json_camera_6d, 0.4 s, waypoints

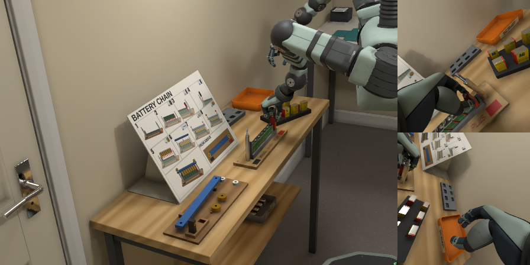R 320 -276 1971, 6 89 44, -99 10 -6, 28, tips 12 19 104, 20 60 106, 6 60 105, -9 34 56. L 268 -50 1789, 14 84 53, 87 16 -48, 6, tips 13 -27 104, 13 -52 105, 6 -38 53, -9 -37 47. Base. Camera 1623, -7 -90 -43
{"right": {"position": [0.320, -0.276, 1.971], "rotation": [0.093, 0.438, -0.894, -0.994, 0.098, -0.056], "gripper": 0.028, "thumb": [0.012, 0.019, 0.104], "index": [0.020, 0.060, 0.106], "middle": [0.006, 0.060, 0.105], "ring": [-0.009, 0.034, 0.056]}, "left": {"position": [0.268, -0.050, 1.789], "rotation": [0.482, -0.523, 0.703, 0.865, 0.160, -0.475], "gripper": 0.006, "thumb": [0.013, -0.027, 0.104], "index": [0.013, -0.052, 0.105], "middle": [0.006, -0.038, 0.053], "ring": [-0.009, -0.037, 0.047]}, "base": [0.000, 0.000, 0.000]}

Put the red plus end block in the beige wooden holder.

{"right": {"position": [0.319, -0.276, 1.970], "rotation": [0.099, 0.437, -0.894, -0.993, 0.100, -0.061], "gripper": 0.029, "thumb": [0.012, 0.018, 0.104], "index": [0.020, 0.060, 0.106], "middle": [0.006, 0.060, 0.105], "ring": [-0.009, 0.034, 0.056]}, "left": {"position": [0.263, -0.042, 1.793], "rotation": [0.475, -0.526, 0.706, 0.869, 0.154, -0.470], "gripper": 0.000, "thumb": [0.015, -0.038, 0.101], "index": [0.015, -0.040, 0.101], "middle": [0.006, -0.038, 0.053], "ring": [-0.009, -0.036, 0.047]}, "base": [0.000, 0.000, 0.000]}
